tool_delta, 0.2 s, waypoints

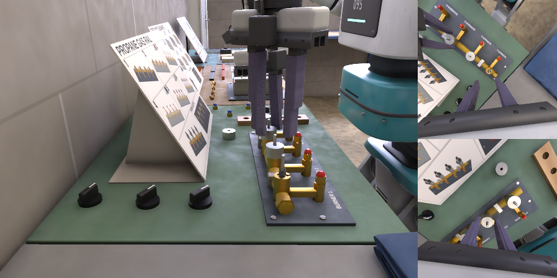R 121 241 659, 8 99 -9, 77 -1 63, 40. L 94 169 474, 1 100 0, 72 -1 -70, 47. Base. Camera 316, -1 37 93, 100 3 0

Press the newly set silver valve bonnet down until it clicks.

R499500484501502500500 L500500500500500500500 B500500500
